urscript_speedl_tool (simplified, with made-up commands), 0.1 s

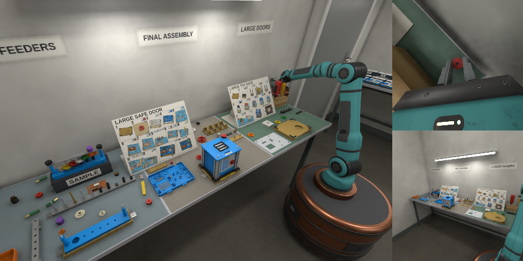R 675 744 1654, -52 86 -2, -3 0 100, 24. Base. Camera 771, 1 56 83, 100 -1 0

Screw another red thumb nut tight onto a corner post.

speedl(in_tool([0.093, -0.009, -0.164, 0.00, 0.00, 0.00]), a=5)
rq_move(254)
set_base([0.000, 0.000, 0.00])
